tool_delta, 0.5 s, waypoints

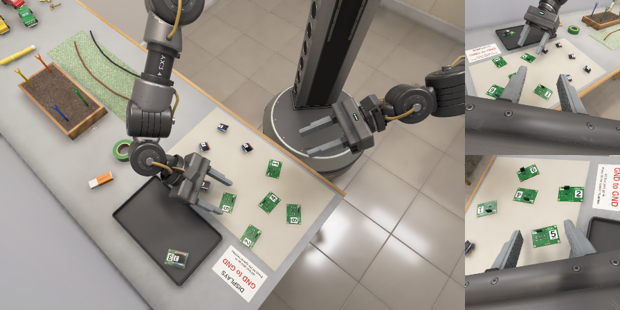R -54 688 235, 72 66 -21, -28 0 -96, 65. L 146 587 325, -90 38 -20, -17 11 98, 48. Camera 1556, -4 89 45, 100 4 0

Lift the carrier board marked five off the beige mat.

R484499528501500499500 L500500500
